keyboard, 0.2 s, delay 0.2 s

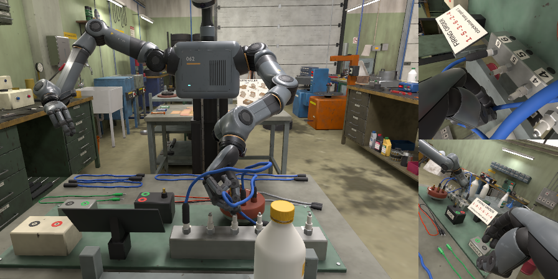R -507 246 977, 37 91 -19, 42 -34 -84, 24, tips 17 27 124, 25 67 124, 6 67 124, -13 40 67. L 48 320 556, 37 61 -70, 93 -29 24, 0, tips 17 -40 124, 24 -50 125, 6 -45 121, -13 -42 57. Base. Camera 473, 0 28 96, 100 1 0

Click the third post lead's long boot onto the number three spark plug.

R> x1 L> r1 w1
